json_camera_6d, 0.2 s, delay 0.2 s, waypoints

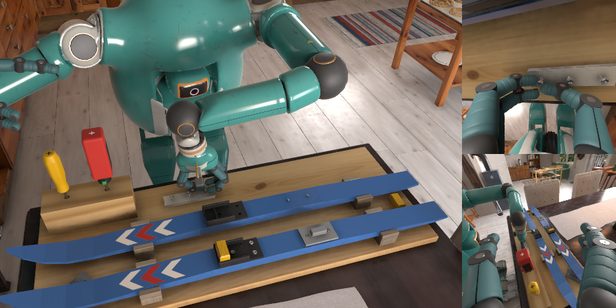R -329 -103 681, 94 29 15, -9 67 -73, 126, tips 0 -75 146, 12 74 147, -12 74 147. L -59 83 991, 15 66 74, -98 17 4, 1, tips 0 11 129, 12 -9 130, -12 -7 130. Base. Camera 740, -1 -76 -65
{"right": {"position": [-0.329, -0.103, 0.681], "rotation": [0.317, -0.679, -0.662, -0.091, 0.673, -0.734], "gripper": 0.126, "thumb": [0.000, -0.075, 0.146], "index": [0.012, 0.074, 0.147], "middle": [-0.012, 0.074, 0.147]}, "left": {"position": [-0.059, 0.083, 0.991], "rotation": [0.098, 0.734, -0.672, -0.985, 0.170, 0.043], "gripper": 0.001, "thumb": [0.000, 0.011, 0.129], "index": [0.012, -0.009, 0.130], "middle": [-0.012, -0.007, 0.130]}, "base": [0.000, 0.000, 0.000]}

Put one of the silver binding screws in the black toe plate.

{"right": {"position": [-0.329, -0.102, 0.680], "rotation": [0.319, -0.678, -0.662, -0.092, 0.673, -0.734], "gripper": 0.126, "thumb": [0.000, -0.075, 0.146], "index": [0.012, 0.074, 0.147], "middle": [-0.012, 0.074, 0.147]}, "left": {"position": [-0.059, 0.067, 0.964], "rotation": [0.098, 0.735, -0.671, -0.986, 0.164, 0.036], "gripper": 0.000, "thumb": [0.000, 0.010, 0.128], "index": [0.012, -0.007, 0.129], "middle": [-0.012, -0.006, 0.130]}, "base": [0.001, -0.001, 0.000]}
